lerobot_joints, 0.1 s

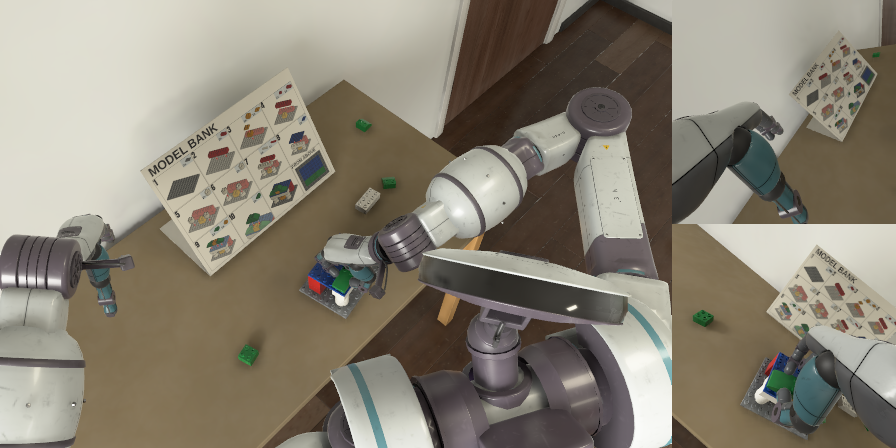R joints 130 26 -96 137 53 -74 78, 492 125 94, 0 1 -100, 76 65 0, 13, tips 24 34 133, 26 80 135, 9 56 78. L joints 111 108 -48 122 98 -75 18, 498 552 332, 0 1 -100, -100 0 0, 119, tips 22 14 152, 30 -130 154, 6 -130 154. Torso joints 287. Base. Camera -93 307 1240, 53 -15 -84, -28 -96 0
{"right_j1.pos": 129.6, "right_j2.pos": 26.1, "right_j3.pos": -96.2, "right_j4.pos": 137.3, "right_j5.pos": 52.6, "right_j6.pos": -73.6, "right_j7.pos": 77.8, "right_grip.pos": 11, "right_thumb_x.pos": 24.0, "right_thumb_y.pos": 34.2, "right_thumb_z.pos": 133.3, "right_index_x.pos": 25.9, "right_index_y.pos": 80.3, "right_index_z.pos": 135.4, "right_middle_x.pos": 8.7, "right_middle_y.pos": 55.7, "right_middle_z.pos": 78.3, "left_j1.pos": 110.7, "left_j2.pos": 108.3, "left_j3.pos": -48.0, "left_j4.pos": 122.1, "left_j5.pos": 97.6, "left_j6.pos": -75.2, "left_j7.pos": 18.3, "left_grip.pos": 100, "left_thumb_x.pos": 21.5, "left_thumb_y.pos": 13.5, "left_thumb_z.pos": 151.9, "left_index_x.pos": 29.9, "left_index_y.pos": -129.7, "left_index_z.pos": 153.6, "left_middle_x.pos": 5.8, "left_middle_y.pos": -130.2, "left_middle_z.pos": 154.5, "t1.pos": 287.0, "forward.pos": 0.0, "left.pos": 0.0, "turn_left.pos": 0.0}

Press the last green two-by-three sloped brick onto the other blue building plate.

{"right_j1.pos": 129.1, "right_j2.pos": 25.8, "right_j3.pos": -96.7, "right_j4.pos": 137.1, "right_j5.pos": 52.0, "right_j6.pos": -73.9, "right_j7.pos": 77.7, "right_grip.pos": 0, "right_thumb_x.pos": 25.3, "right_thumb_y.pos": 47.2, "right_thumb_z.pos": 128.5, "right_index_x.pos": 28.1, "right_index_y.pos": 66.9, "right_index_z.pos": 129.5, "right_middle_x.pos": 8.7, "right_middle_y.pos": 55.8, "right_middle_z.pos": 78.2, "left_j1.pos": 110.7, "left_j2.pos": 108.4, "left_j3.pos": -48.1, "left_j4.pos": 122.1, "left_j5.pos": 97.7, "left_j6.pos": -75.1, "left_j7.pos": 18.3, "left_grip.pos": 100, "left_thumb_x.pos": 21.5, "left_thumb_y.pos": 13.5, "left_thumb_z.pos": 151.9, "left_index_x.pos": 29.9, "left_index_y.pos": -129.6, "left_index_z.pos": 153.6, "left_middle_x.pos": 5.8, "left_middle_y.pos": -130.2, "left_middle_z.pos": 154.5, "t1.pos": 287.1, "forward.pos": 0.0, "left.pos": 0.0, "turn_left.pos": 0.0}
